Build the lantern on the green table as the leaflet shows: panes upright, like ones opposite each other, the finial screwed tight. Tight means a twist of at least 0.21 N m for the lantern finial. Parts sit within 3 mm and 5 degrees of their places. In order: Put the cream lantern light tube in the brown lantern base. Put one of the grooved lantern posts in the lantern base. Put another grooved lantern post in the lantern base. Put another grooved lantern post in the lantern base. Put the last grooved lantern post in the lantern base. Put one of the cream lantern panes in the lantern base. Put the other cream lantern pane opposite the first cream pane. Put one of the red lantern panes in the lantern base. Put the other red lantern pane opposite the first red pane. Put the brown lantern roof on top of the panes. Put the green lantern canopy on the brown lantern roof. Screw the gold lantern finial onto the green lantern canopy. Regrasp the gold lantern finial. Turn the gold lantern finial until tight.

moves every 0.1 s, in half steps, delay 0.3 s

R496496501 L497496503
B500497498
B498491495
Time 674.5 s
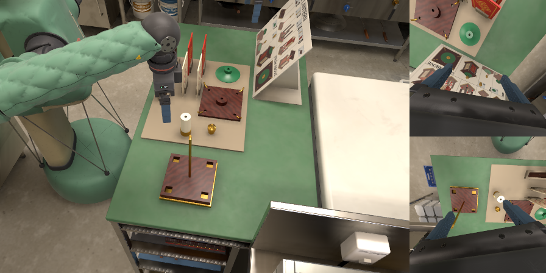C552 R478659397500600500487500599110e364622345 L547662516500600500487500599110e466624612

B497483490
B495474484
B493466480
L497498497 B492460477
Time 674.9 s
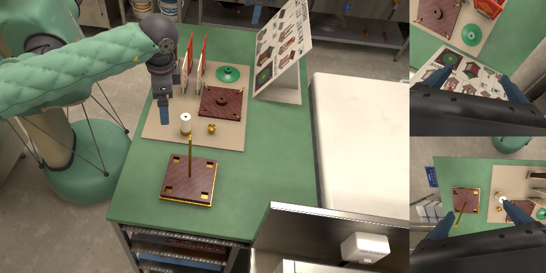C552 R477659393500600500488500599110e362622343 L547662512500600500488500599110e466624609

R497496503 B492456474
B491454472
B490452471
B491454472
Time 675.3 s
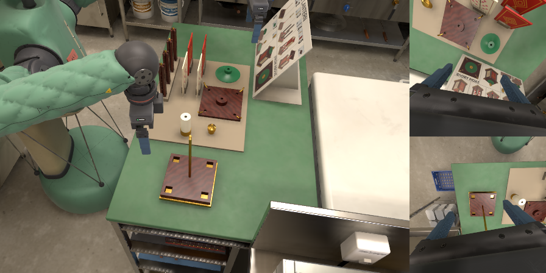C552 R467659368500600500494500600110e351623328 L544662482500600501494499600110e470624588

B492458474
B493462477
B494471483
B496478487
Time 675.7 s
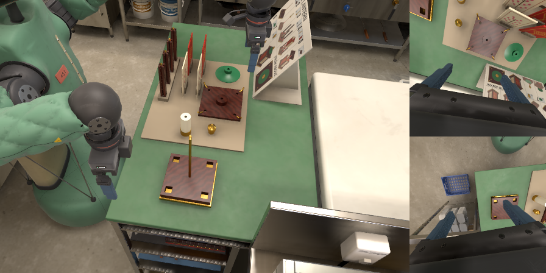C552 R453659339500600500502500600110e335622308 L539662446500600500502500600110e474624558

B498487492
hold
hold
hold
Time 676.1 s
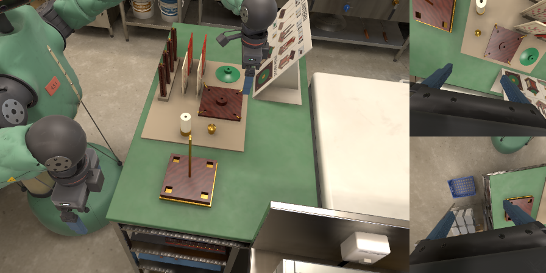C552 R444659323500600500507500600110e322622296 L535662426500600500507500600110e475625538

hold
hold
L485504500501500496460
L474512504499500490500
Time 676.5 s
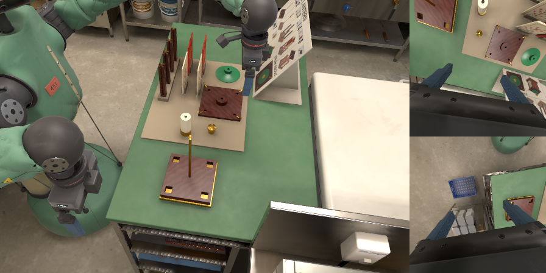C552 R443659322500600500507500600110e321622295 L535662425500600500507500600110e475625536

L452526506497502482500
L432538504497502476500e491488538
L417546502498502471500e484482538
L408550499496502468500e483478532
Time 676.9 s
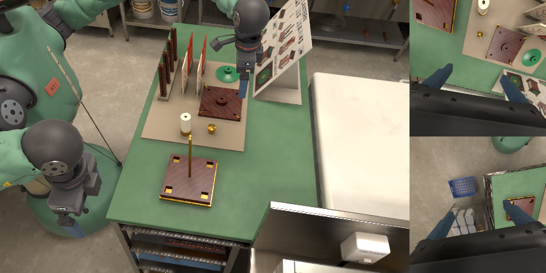C552 R443659322500600500507500600110e321622294 L531664425505600500507500600097e474624538

L406554499496502468500
L406552499496502468500
L406552501496504466500
L406550501496504468500e481470491
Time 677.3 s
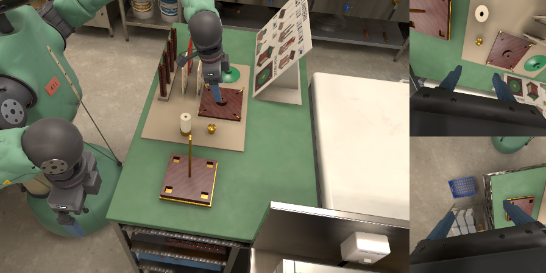C552 R443659322500600500507500600110e321622294 L514675425527596498509500600070e470619549

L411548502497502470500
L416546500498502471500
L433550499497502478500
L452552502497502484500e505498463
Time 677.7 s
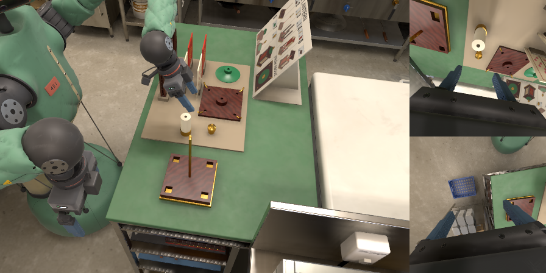C552 R443659322500600500507500600110e321622294 L495686425549587495511500599070e466613552

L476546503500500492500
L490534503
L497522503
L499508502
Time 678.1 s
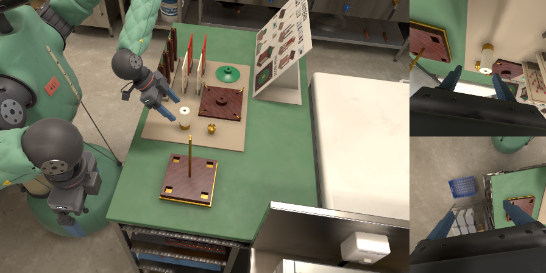C552 R443659322500600500507500600110e322622294 L482698425562578493512500599070e464609546

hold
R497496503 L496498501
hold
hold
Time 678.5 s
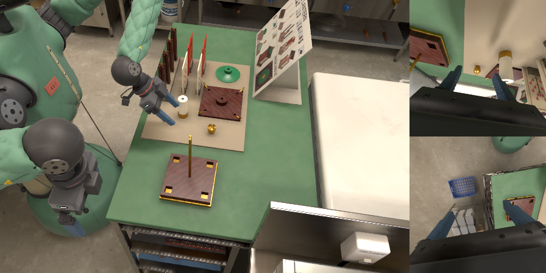C552 R444659322500600500507500600110e321622294 L482702425562578493512499599070e465610544

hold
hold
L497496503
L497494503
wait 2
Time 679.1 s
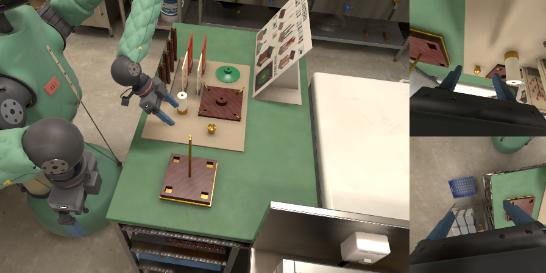C552 R443659322500600500507500600110e321622294 L482702425562578493512499599070e465611544

hold
L496496507499496498500
L496492514499490498500
L493488525500482500500
L493482538500476500500
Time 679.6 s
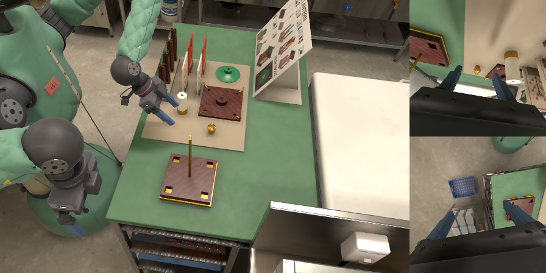C552 R443659322500600500507500600110e321622294 L482702425562578493511500599070e465610544

L491480547500470500500e485482500
L490478549500466500500e484480496
L488478550500464500500e486482496
L490482549500464500500e489486497
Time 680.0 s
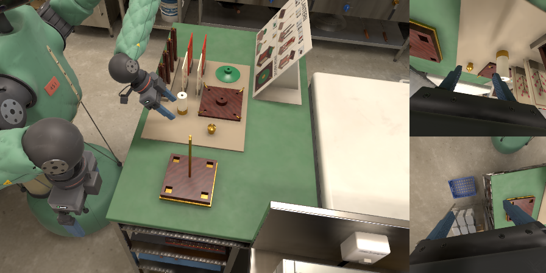C552 R443659322500600500507500600110e321622294 L481699431563577502497500600070e464608544

L492498542500468500500
L492512536500476500500
L494522523500486500500
L497522511500494500500
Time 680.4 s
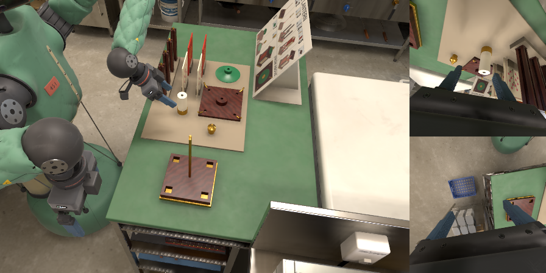C552 R443659322500600500507500600110e321622294 L479696440561578518472500596070e460603546

L497516505
L497508503
hold
L498498501
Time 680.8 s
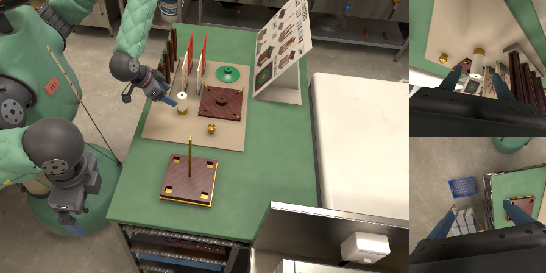C552 R444659322500600500507500600110e322622294 L478701444559578523463500593070e460604545

hold
L498498501500498500500
hold
L499496502500500500500
hold
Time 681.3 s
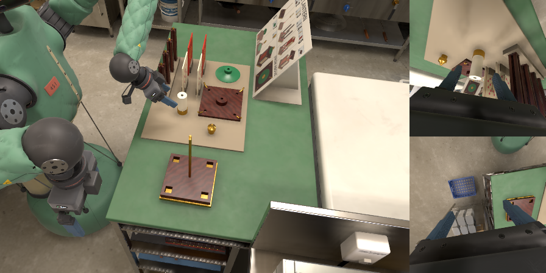C552 R443659322500600500507500600110e321622294 L478702444559578523463500593070e461605545

L499498504
L508504506
L519510509500500500476
L534518515e514518504
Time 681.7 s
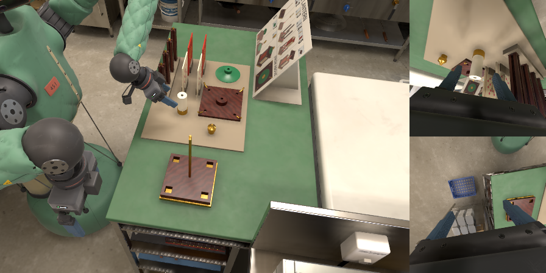C552 R443659322500600500507500600110e321622294 L478701444558578524463500593070e461605545

L543522518e515522508
L537520518e515522508
L526514515
L513506509
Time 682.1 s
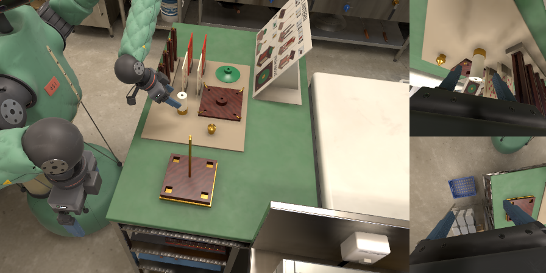C552 R443659322500600500507500600110e322622294 L483704446558578524463500593069e462607546

hold
hold
L498496501500500500460
L499496502500500500460
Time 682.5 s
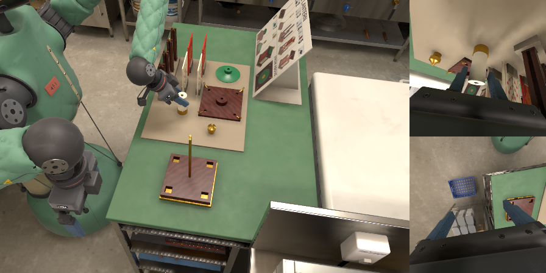C552 R444659322500600500507500600110e321622294 L489708448558578524463500593046e464610549

L499498502500500500460
L497498503500500500462
hold
hold
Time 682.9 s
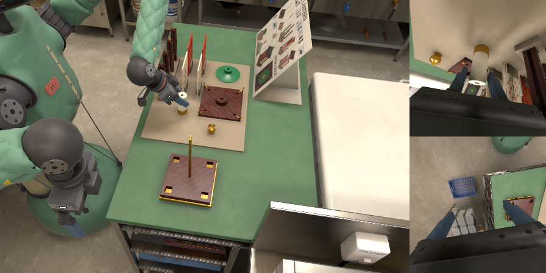C552 R443659322500600500507500600110e321622294 L489708448558578524463500593038e464610549

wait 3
L498486501
L498472499
L497452490
L497438478499502498500e486478488
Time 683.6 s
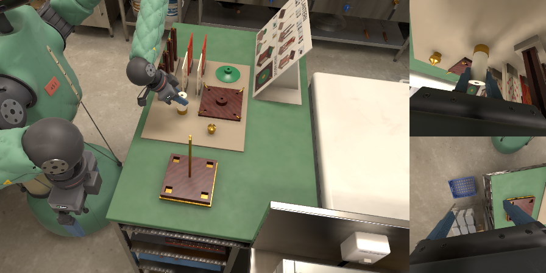C552 R443659322500600500507500600110e321622294 L489708448558578524463500593033e464610549

L496434459499506498500e486476473
L495436443500508500500e492480459
L496436430500508500500e494484447
L496430424500508500500e493484442
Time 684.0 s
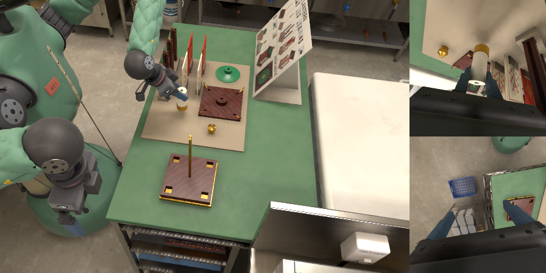C552 R443659322500600500507500600110e321622294 L489697444559578523464500593033e461606549

L495428420500510500500e492484438
L495426420499510498500e492484438
L495426420498510499500e492488438
L495426420498510499500e489490436
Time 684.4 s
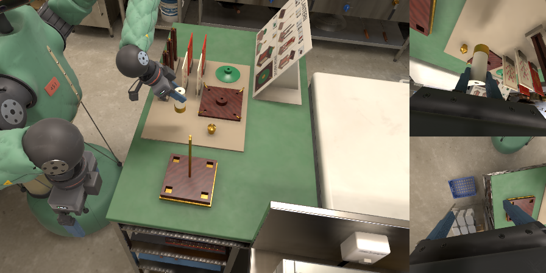C552 R444659322500600500507500600110e321622294 L488684429560578520469499595033e459601540

L495426420500510500500e489490435
L493428423500510500500e490492432
L494428418499510498500e489494430
L493432423499510498500e487498431
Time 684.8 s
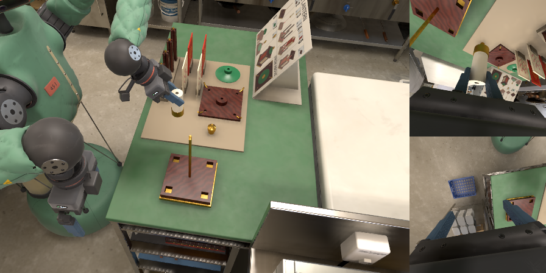C552 R443659322500600500507500600110e321622295 L487669411561578515476500597033e455597528

L495438435500508500500e488500439
L496444445498508501500e489500445
L497460461
L497474476499504498500
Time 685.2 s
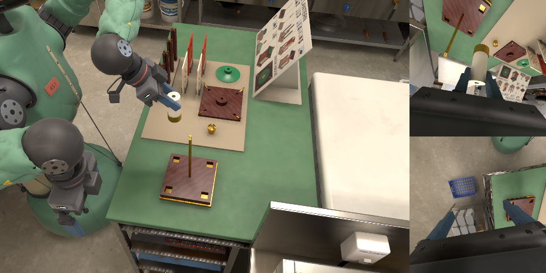C552 R443659322500600500507500600110e322622295 L486655394562578511483499599033e452595516

L497484489
L496490495
hold
hold
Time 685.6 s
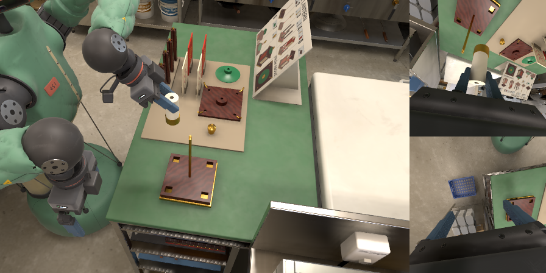C552 R443659322500600500507500600110e322622295 L486648386562578509487500599033e450594509

hold
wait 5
L509498495
L520500483
L537502470
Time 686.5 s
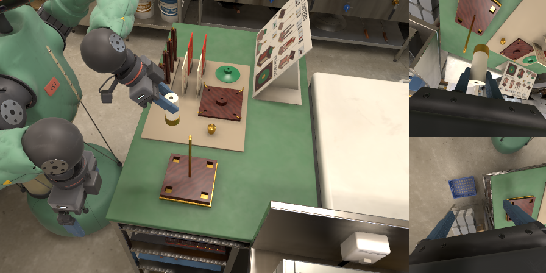C552 R443659322500600500507500600110e322622295 L486647386562578509487500599033e449594508

L547502461
L542500466498500501500e511526453
L528500475e505520461
L515496489
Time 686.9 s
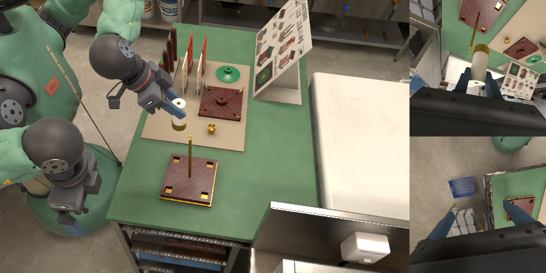C552 R443659322500600500507500600110e322622295 L492648381562578509487499599033e451596504

L505496496
hold
hold
hold
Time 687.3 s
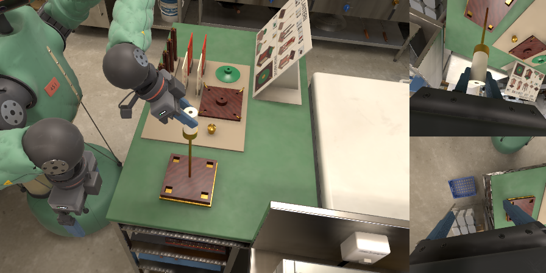C552 R443659322500600500507500600110e321622295 L498648376562578508486500599033e452599498

L499502502
L499506502
L499506502
L498506501
L498506501
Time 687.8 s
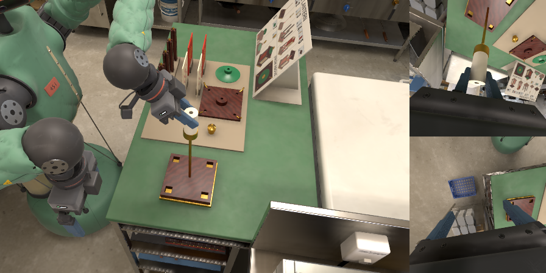C552 R443659322500600500507500600110e322622295 L498649375562578508487500599033e452599498

L499508502
hold
hold
hold
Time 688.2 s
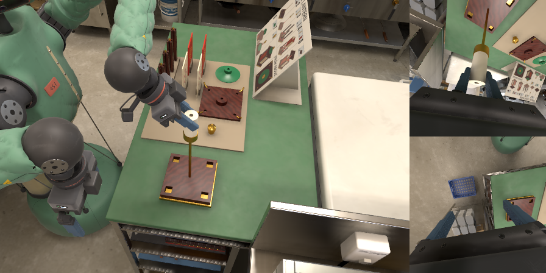C552 R443659322500600500507500600110e322622295 L498651375562578508487500599033e452600497

L497506503
L497518503
L497536503
L499550502e514522483
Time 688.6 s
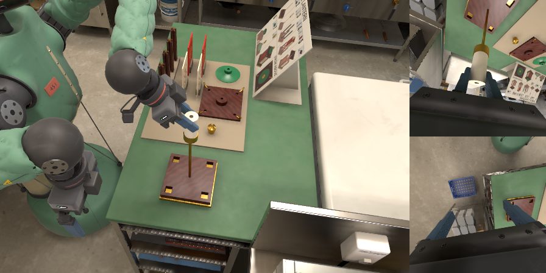C552 R443659322500600500507500600110e322622295 L498652375561578508487500599033e453601497

L499564502e516526483
L499572502e519530482
L499576502e521534481
L499576502e523536478
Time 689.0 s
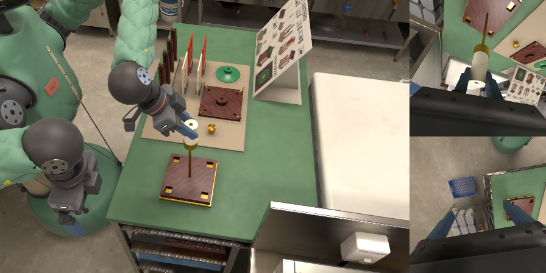C552 R443659322500600500507500600110e322622295 L498661375562578508487500599033e455603497

L499574502e523538478
L499574502e521538479
L499576502e520540477
L499574502e520540477
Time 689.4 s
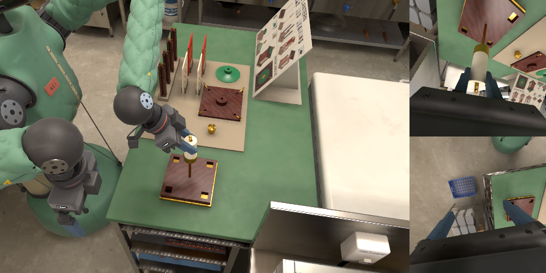C552 R443659322500600500507500600110e322622295 L498678375562578508487500599033e458608495

L499570502e518538478
L499556502e514534479
L499540502
L499522502
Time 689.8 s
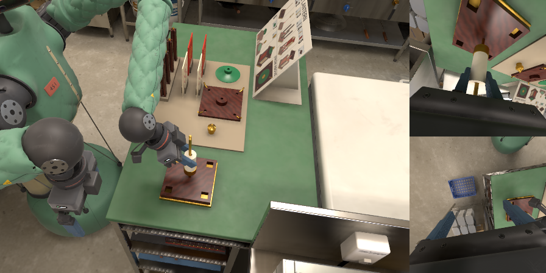C552 R443659322500600500507500600110e322622295 L498695375562578508487500599033e462614493

hold
hold
hold
L499500502500500500521
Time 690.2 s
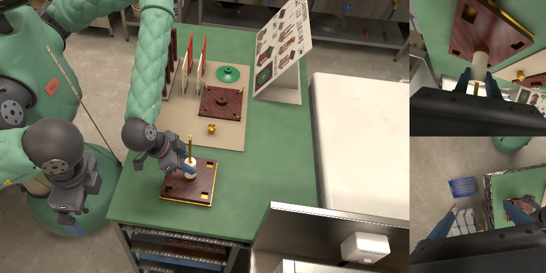C552 R443659322500600500507500600110e321622295 L498702375562578508487500599033e464618491

hold
hold
hold
hold
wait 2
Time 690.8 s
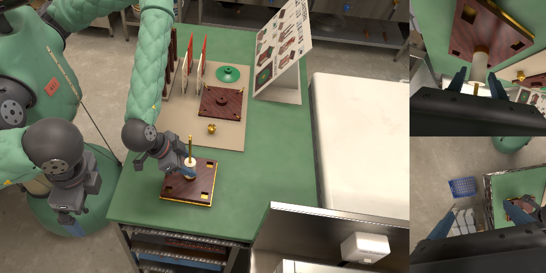C552 R443659322500600500507500600110e322622295 L498703375562578508487500599054e464618491

L499496502
hold
L499496502
L492486502
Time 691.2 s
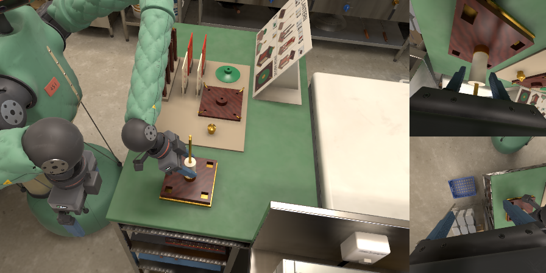C552 R443659322500600500507500600110e321622295 L498703375562578508487500599054e464618491

L485470500
L473446500
L463426503e481472499
L455414518499502504500e481464518
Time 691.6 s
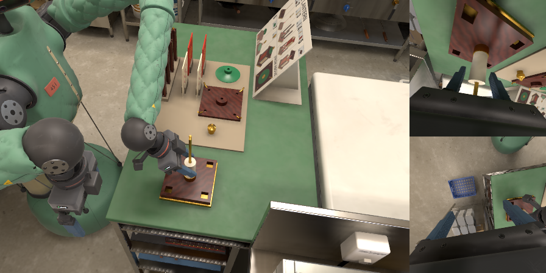C552 R444659322500600500507500600110e321622295 L498701375562578508487500599054e464618491

L453416539498504509496e490466543
L460432569498506515500e506480574
L471452590498508520500e518494595
L477464603499508523500e524504608
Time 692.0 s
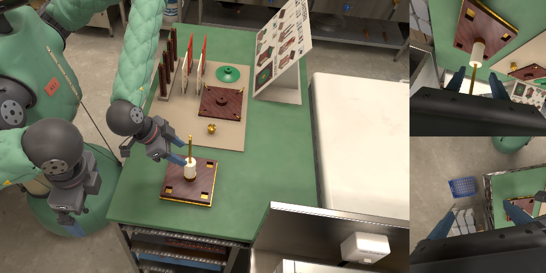C552 R443659322500600500507500600110e321622295 L490686377560579507488500599054e460610495

L476466608499508523500e523510610
L476470608501508523500e519514609
L474470608501508523500e516520608
L474468606501510525500e512522607
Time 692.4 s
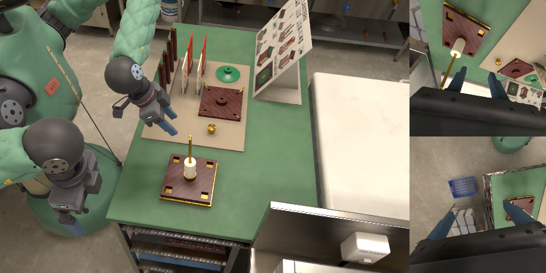C552 R444659322500600500507500600110e322621295 L484676396549587503493501600050e462606516

L476468608501510525500e507524605
L476468608501508525500e504526601
L475468610501508525500e499530601
L476470606501508523500e495530595
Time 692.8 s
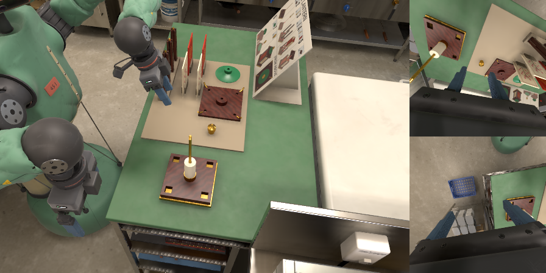C552 R443659322500600500507500600110e321622294 L479670418535594500501500600050e464608541

L476470608503508524500e493532594
L474470608503508524500e491534588
L476476608503508524500e489536587
L479508596504508520500e492542576
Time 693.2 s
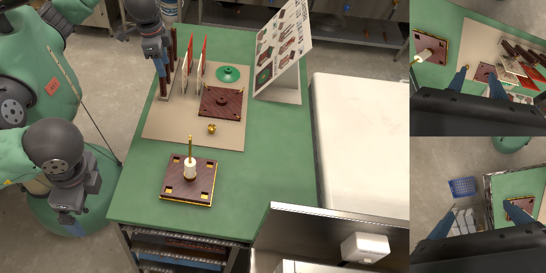C552 R443659322500600500507500600110e321622294 L474663440519598498506501600050e462613565

L482544579503506518500e502550560
L489570547503504511500e513550536
L495572518e518538511
L497560503
